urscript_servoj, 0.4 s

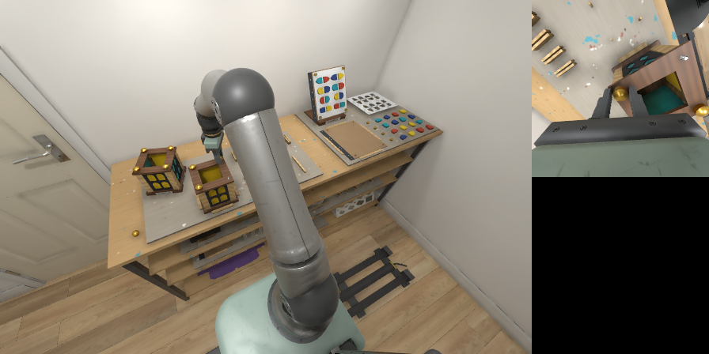R joints -4 34 -2 89 1 56 120, 605 30 170, 0 0 -100, -89 46 0, 30. Torso joints 579. Base. Camera 2 116 727, 58 -29 -76, -44 -90 0
servoj([-0.0737, 0.6010, -0.0277, 1.5605, 0.0155, 0.9800, 2.0924])
rq_move(186)
set_torso([0.579])
set_base([0.000, 0.000, 0.0000])

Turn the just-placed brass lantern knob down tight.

servoj([0.0724, 0.6060, 0.1803, 1.5625, -0.1257, 0.9809, 1.2999])
